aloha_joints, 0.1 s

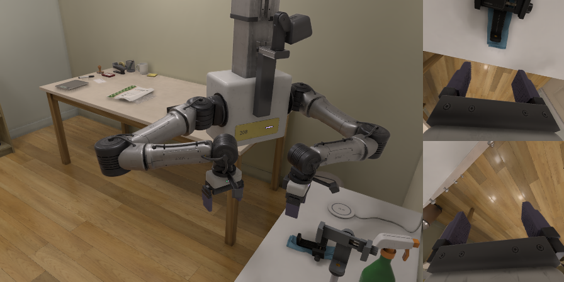R joints 79 70 -73 133 92 -98 59, 369 -304 237, 0 0 -100, 7 -100 0, 94. L joints 84 6 -85 97 84 -95 124, 447 -79 198, 0 0 -100, 57 -82 0, 75. Torso joints 357. Base. Camera 1049 -685 840, -79 40 -46, 44 90 2
[1.463, 0.112, -1.487, 1.688, 1.468, -1.654, 2.172, 0.80, 1.384, 1.222, -1.267, 2.327, 1.613, -1.710, 1.030, 1.00, 0.357, 0.000, 0.000, 0.000]

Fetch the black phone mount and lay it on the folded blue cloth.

[1.470, 0.104, -1.477, 1.691, 1.481, -1.667, 2.183, 1.00, 1.384, 1.222, -1.267, 2.327, 1.614, -1.710, 1.030, 1.00, 0.357, 0.000, 0.000, 0.000]
